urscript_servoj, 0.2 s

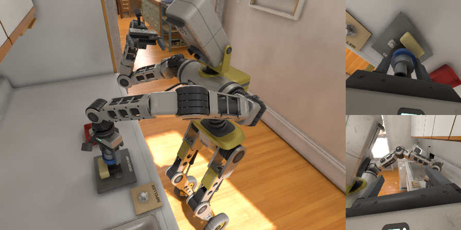R joints 60 39 16 136 -65 80 9, 250 -137 393, 25 97 -7, 96 -23 17, 110. L joints 119 4 -127 70 -49 72 73, 508 23 81, 0 0 -100, 39 -92 0, 58. Torso joints 406. Base. Camera 594 566 665, -43 -66 -61, -84 54 1
servoj([1.0415, 0.6790, 0.2767, 2.3748, -1.1307, 1.4013, 0.1583]) # right
rq_move(0) # right
servoj([2.0726, 0.0669, -2.2198, 1.2254, -0.8549, 1.2519, 1.2658]) # left
rq_move(121) # left
set_torso([0.406])
set_base([0.000, 0.000, 0.0000])

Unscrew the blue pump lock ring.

servoj([1.0475, 0.6798, 0.2720, 2.3711, -1.1316, 1.4006, 0.1593]) # right
servoj([2.0738, 0.0651, -2.2204, 1.2195, -0.8523, 1.2551, 1.5936]) # left
rq_move(144) # left
set_torso([0.404])
set_base([0.000, 0.000, 0.0001])
